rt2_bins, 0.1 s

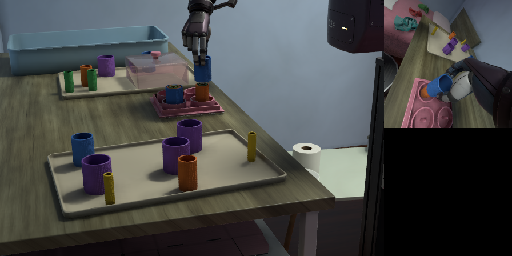R 376 -226 137, 0 0 -100, 45 89 0, 38, tips 13 11 105, 20 62 106, 5 62 105, -8 36 47, -18 35 42. Base. Camera 745 1162 475, -22 -91 -34, -97 24 -2

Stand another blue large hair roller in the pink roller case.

0 128 128 126 127 128 128 182 128 128 128 128 128 128 128 128 128 128 128 128 128 128 128 128 128 128
